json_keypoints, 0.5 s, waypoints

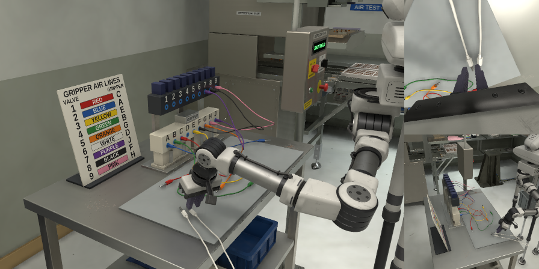R 714 257 51, 34 -27 -90, 64 77 1, 17. Base. Camera 346 1189 652, 32 -88 -35, -94 -34 0
{"arm": {"points": [673.1, 289.4, 159.0, 701.9, 242.6, 50.7, 725.4, 270.8, 51.0]}, "base": [0.0, 0.0, 0.000]}

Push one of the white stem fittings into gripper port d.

{"arm": {"points": [667.9, 288.1, 131.8, 697.7, 241.6, 23.7, 720.7, 270.1, 24.0]}}
